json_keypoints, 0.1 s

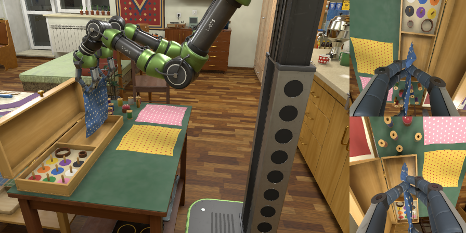R 645 -101 1027, 0 0 -100, -100 1 0, 0, tips 0 -5 145, 12 5 147, -12 5 146. L 645 75 1027, 0 0 -100, 100 -1 0, 0, tips 0 7 145, 12 -3 147, -12 -4 146. Base. Camera 178 1027 1371, 11 -90 -42, -99 -13 1
{"right": {"points": [644.8, -101.4, 1147.0, 654.7, -101.2, 1027.0, 634.7, -101.0, 1027.1], "thumb": [0.0, -5.1, 145.2], "index": [11.5, 4.8, 146.7], "middle": [-11.5, 4.6, 146.2]}, "left": {"points": [646.0, 75.1, 1147.4, 655.4, 75.3, 1027.3, 635.4, 75.5, 1027.4], "thumb": [0.0, 6.6, 145.1], "index": [11.5, -2.7, 146.9], "middle": [-11.5, -3.8, 145.7]}, "base": [0.0, 0.0, 0.000]}

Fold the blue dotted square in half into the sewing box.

{"right": {"points": [633.2, -101.5, 1147.1, 643.1, -101.2, 1027.1, 623.1, -101.1, 1027.1], "thumb": [0.0, 26.1, 124.2], "index": [11.5, -19.9, 132.1], "middle": [-11.5, -19.7, 132.4]}, "left": {"points": [634.3, 76.0, 1148.4, 643.8, 76.2, 1028.4, 623.8, 76.4, 1028.5], "thumb": [0.0, -24.4, 124.2], "index": [11.5, 22.4, 131.7], "middle": [-11.5, 19.5, 132.5]}, "base": [0.1, 0.0, 0.000]}
